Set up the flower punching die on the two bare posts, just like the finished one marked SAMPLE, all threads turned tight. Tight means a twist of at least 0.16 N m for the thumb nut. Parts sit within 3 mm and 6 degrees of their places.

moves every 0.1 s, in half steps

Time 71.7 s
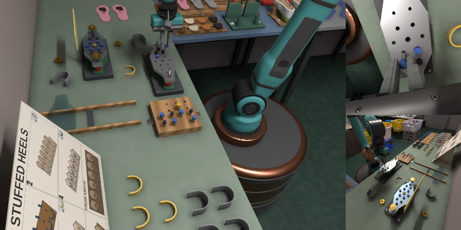C546 R506661493500600500404500474014

R502536499
R500544500
R500546500
R501538502
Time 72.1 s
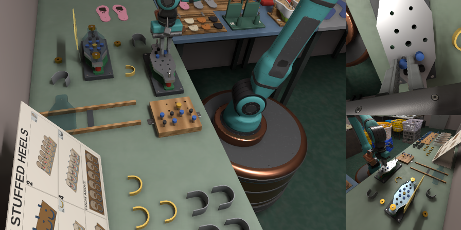C546 R506668492500600500404500474014

R503524500
hold
hold
hold
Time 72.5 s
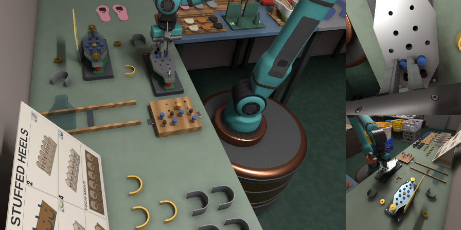C546 R506671492500600500404500474014

R500500500500500500506
hold
R500494500
R502466499
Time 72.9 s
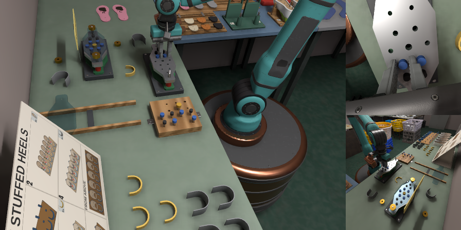C546 R506671492500600500404500474020

R503438492
R511430461
R520442425
R527464393
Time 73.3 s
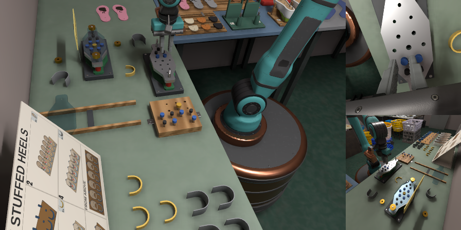C546 R507662487500600500403500474020

R531482376
R533494369
R534498368
R533500366
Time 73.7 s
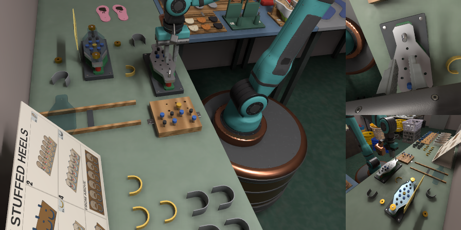C546 R512660467500600501403500474020

R533498366
R533498366
R533498366
R533500366
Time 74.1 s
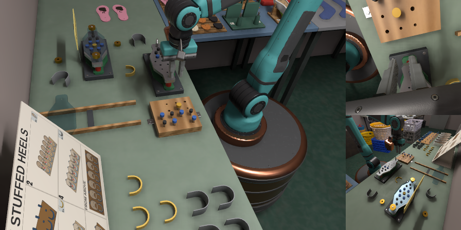C546 R517659445500600501403500474020

R531504368
R530524382
R526546401
R518568435
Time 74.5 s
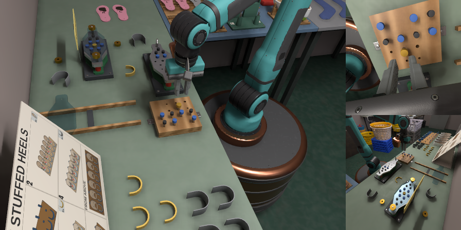C546 R521662425500600501403500474020

R510578465
R505576488
R503564497
R503540500
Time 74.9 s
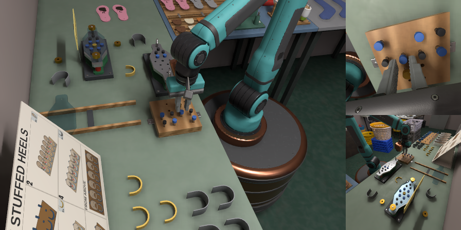C546 R522675421500600500403500474020

hold
hold
hold
hold
R501500502500500500491
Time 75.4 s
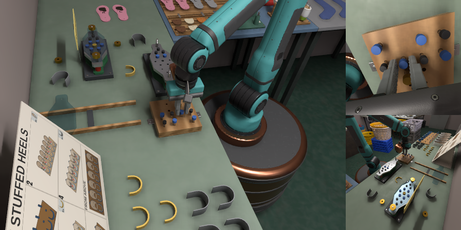C546 R522677421500600500404500474020

hold
hold
hold
R501480502
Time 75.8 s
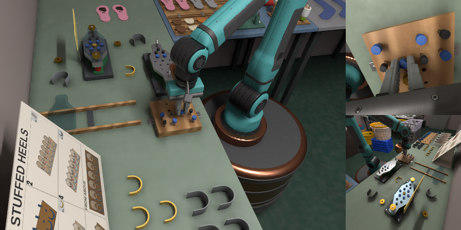C546 R522677421500600500404500474014

R501450502
R501412502
R500384506
R493378522
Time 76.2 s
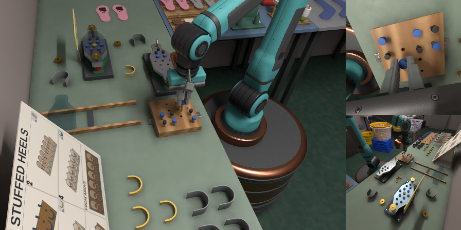C546 R522664421500600500404500474014

R482386550
R470414581
R458446607
R452474623
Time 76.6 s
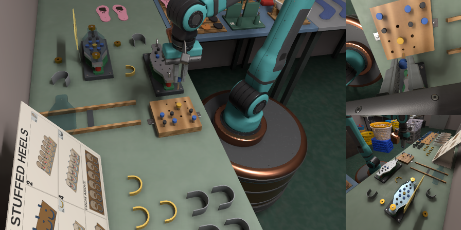C546 R517650434500600499404500474014

R449490628
R449496631
R447498632
R449498634
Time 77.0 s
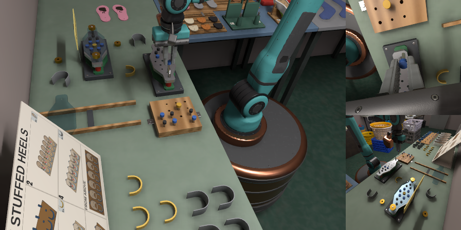C546 R509650455501600499404500474014

R449500634
R450502632
R450508630
R458524610
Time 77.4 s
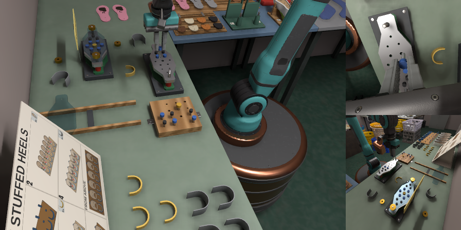C546 R500650476500600499404500474014

R470544576
R486548541
R494534518
hold
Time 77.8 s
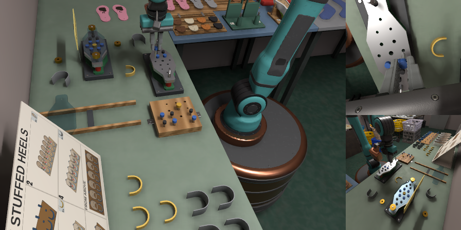C546 R497657483500600500404500474014

hold
hold
hold
R503512500
R503526500
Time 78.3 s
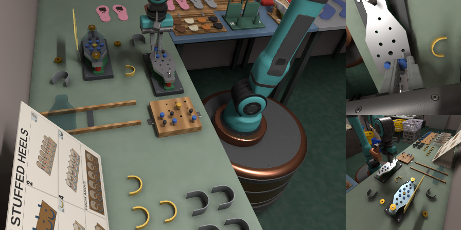C546 R497658484500600500404500474014

R503532500
R501530502
R501536502
R503544500
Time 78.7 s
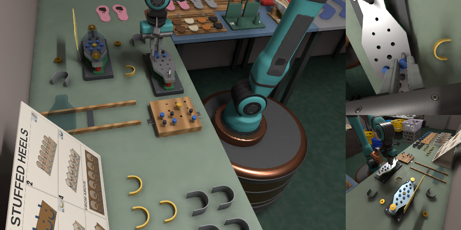C546 R497663484500600500404500474014

R503546500
R502538499
R503524500
hold
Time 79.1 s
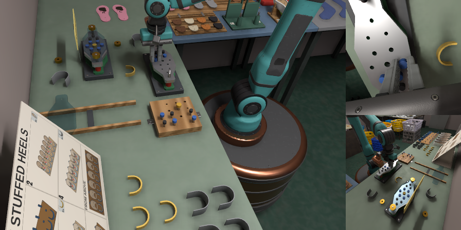C546 R497670484500600500404500474014

R501502502
hold
hold
R501500502500500500510
R501500502500500500507
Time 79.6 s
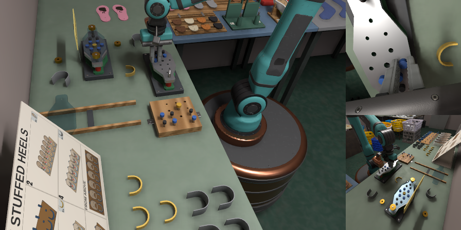C546 R497671484500600500404500474020

hold
hold
R503480497
R502448496
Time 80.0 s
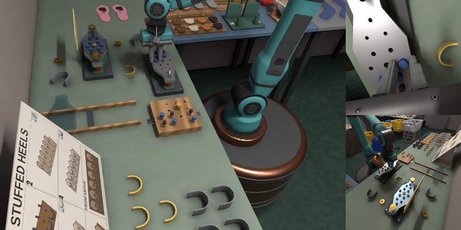C546 R497671484500600500403500474021

R505432472
R511438433
R517462393
R518480371
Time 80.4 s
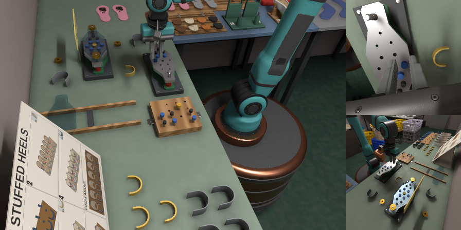C546 R499661475500600500403500474021

R520492361
R522498360
R522498357
R522498357
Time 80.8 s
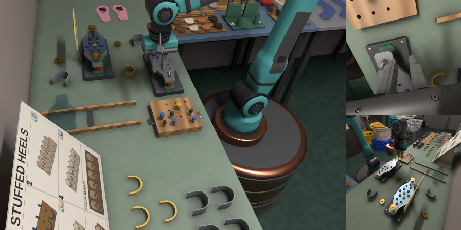C546 R501660453500600501403500474021

R522498357
R522500357
R520510364
R518524374
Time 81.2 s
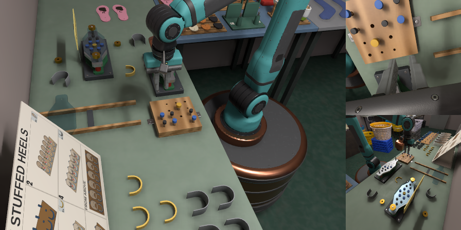C546 R504660430500600501403500474021

R516548402
R510570438
R506580471
R505574490
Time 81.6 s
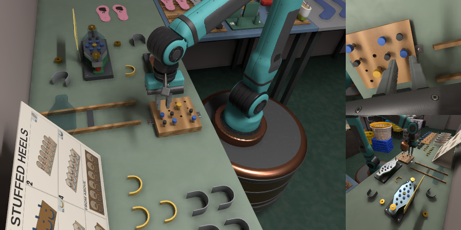C546 R506670417500600501403500474021

R503554497
R503530500
R501512502
hold
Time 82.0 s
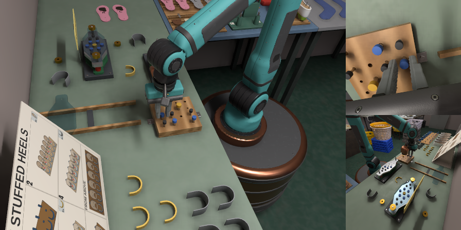C546 R506677416500600500404500474021

hold
hold
R501498502500500500490
hold
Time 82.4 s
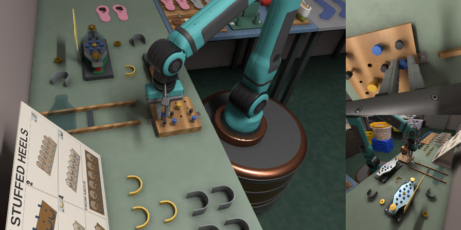C546 R506678416500600500403500474014

hold
hold
R501492502
R501462502
R501428502
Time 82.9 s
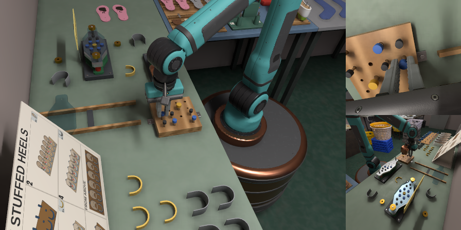C546 R506675417501600500403501474014

R501392504
R502374514
R504380544
R507398579
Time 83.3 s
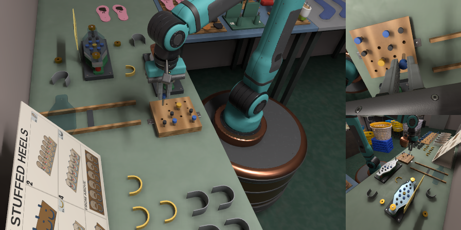C546 R506656420500600500404500474014

R509434611
R510464631
R511486641
R512496646
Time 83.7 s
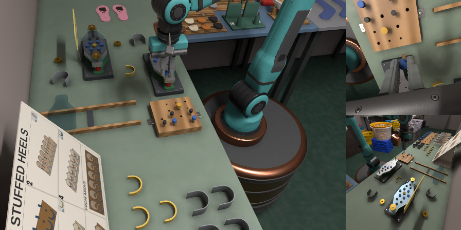C546 R508650441501600499404500474014

R513498647
R513500647
R513500647
R512500646
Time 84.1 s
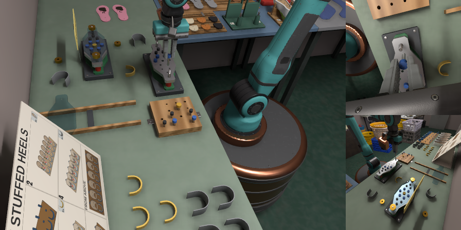C546 R510650464501600499404500474014

R510506644
R511514636
R508534604
R506550566
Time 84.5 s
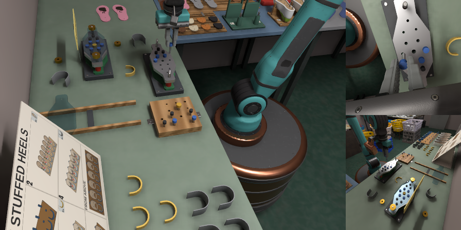C546 R511653484501600499403500474014

R505546533
hold
hold
hold
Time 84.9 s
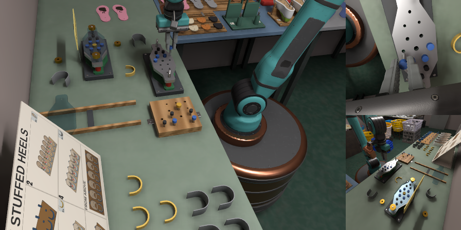C546 R512658487500600500404500474014

hold
R501512502
R503526500
R503532500
R503530500
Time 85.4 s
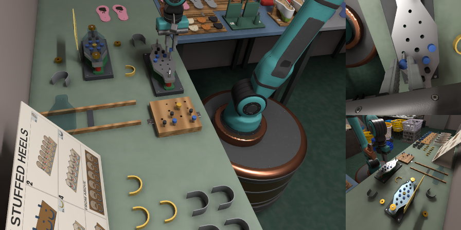C546 R512661487501600500404501474014

R501536502
R501544502
R501546502
R503540500
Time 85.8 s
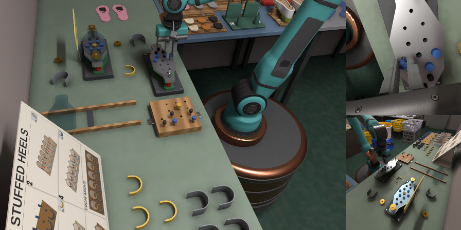C546 R511668487501600500404501474014

R503524500
hold
hold
hold
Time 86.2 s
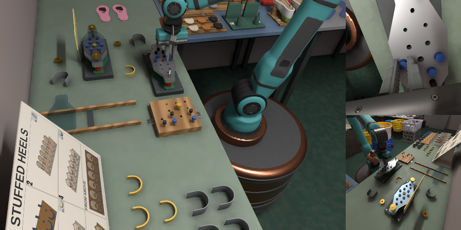C546 R512671487500600500404500474014

R500500500500500500510
hold
hold
hold
R503492500
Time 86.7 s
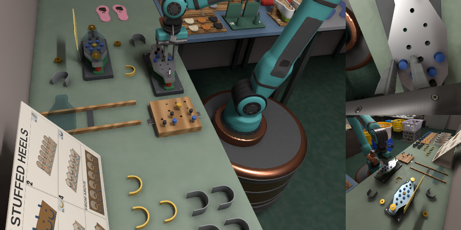C546 R511671487501600500404501474024

R503464497
R504432489
R509428452
R515444410
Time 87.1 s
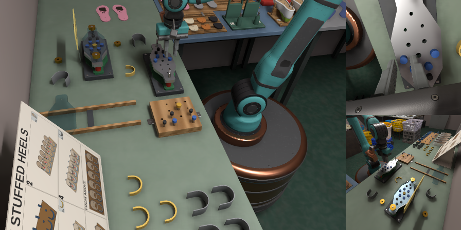C546 R512663485500600500403500474024

R521470377
R522484360
R525494354498500501500
R525498352
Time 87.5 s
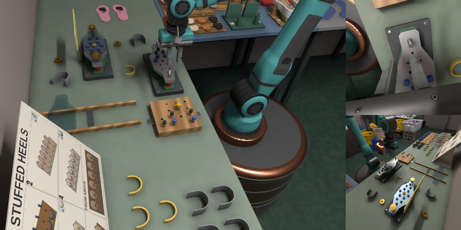C546 R515660464500600501403500474024

R525500352
R524502353
R523516361
R521534377
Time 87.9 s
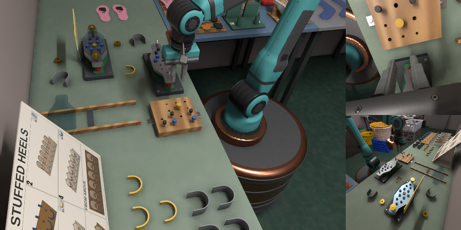C546 R518660440499600501403500474024

R516562415
R511580451
R506584479
R505570493
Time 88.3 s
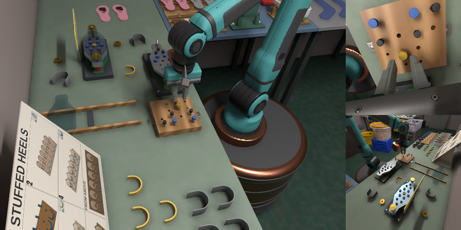C546 R520671429500600501403500474024

R503546497
hold
hold
hold
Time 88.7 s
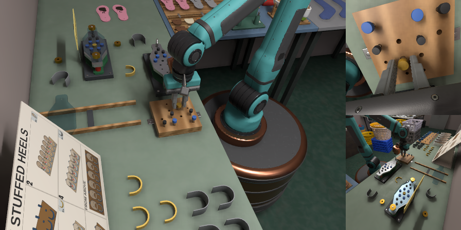C546 R520677429500600500403500474024

hold
R501498502500500500490
hold
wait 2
R501480502
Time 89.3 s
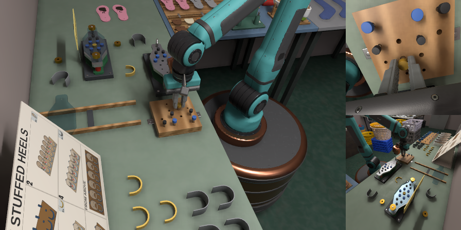C546 R520677429500600500403500474017

R501448502
R500410503
R500380506
R494376526
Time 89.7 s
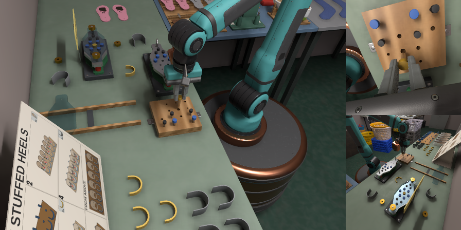C546 R520666429500600500403500474017

R486386557
R478416590
R470450615
R465476631
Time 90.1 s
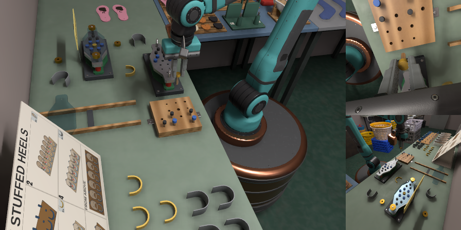C546 R517651441500600499403500474017

R463492638
R462498640
R462500640
R462502640
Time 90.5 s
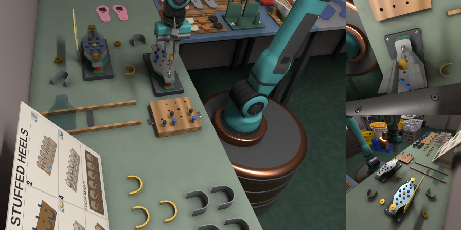C546 R510650463500600499403500474017

R463508638
R470522618
R480542584
R489548549
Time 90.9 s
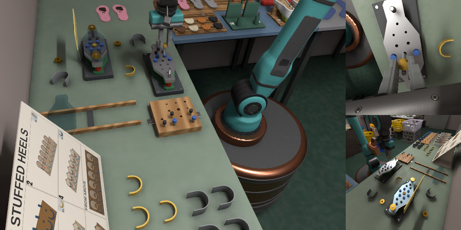C546 R505653483500600499403500474017

hold
hold
R501504502
hold
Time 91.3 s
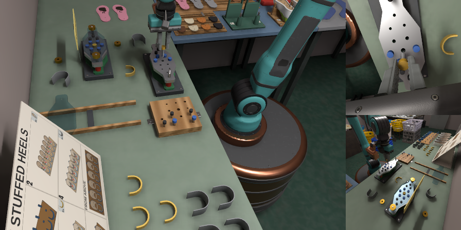C546 R504657485500600500403500474017

hold
R502514499
R502528499
R502534499
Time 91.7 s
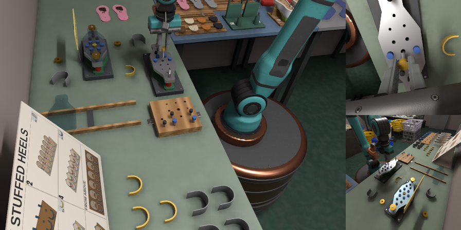C546 R504659485500600500403500474017

R503532500
R503536500
R501542502
R501546502
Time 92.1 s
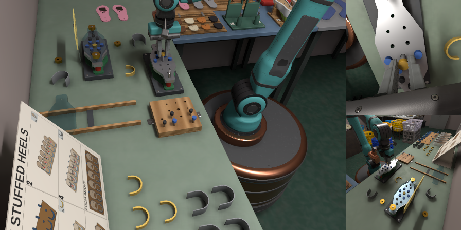C546 R504665485500600500403500474017

R503540500
R503526500
hold
hold
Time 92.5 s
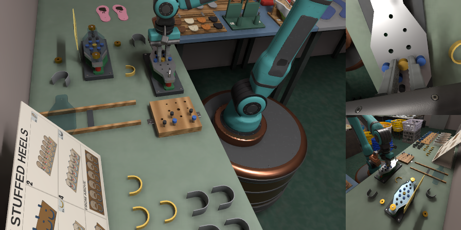C546 R504671485500600500403500474017

hold
R501500502500500500504
hold
R501494502
R502468499
R503438492
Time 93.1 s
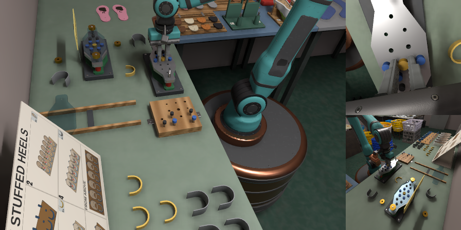C546 R504669485500600500403500474017

R509428458
R514440422
R520466388
R522482373
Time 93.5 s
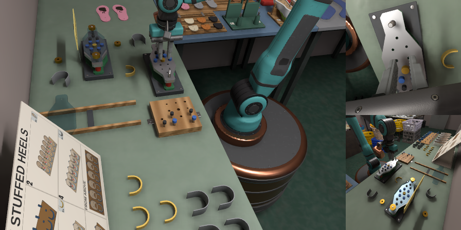C546 R506660473500600501403500474021

R526494364
R526498362
R526498362
R525498360
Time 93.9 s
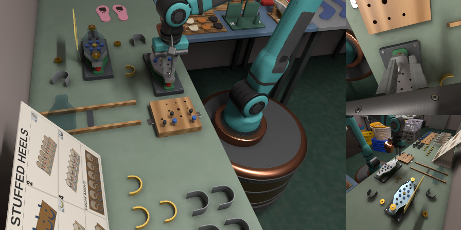C546 R510660450500600501403500474021

R526498362
R525500360
R526500362
R525504363
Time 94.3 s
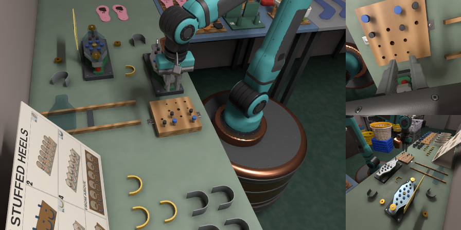C546 R514660428500600501403500474021

R522520375
R519544396
R514566430
R509578461
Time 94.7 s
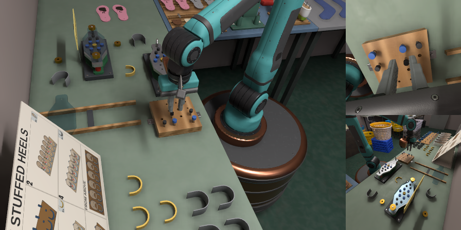C546 R516667412500600501403500474021

R504576486
R503566497
R501542502
hold
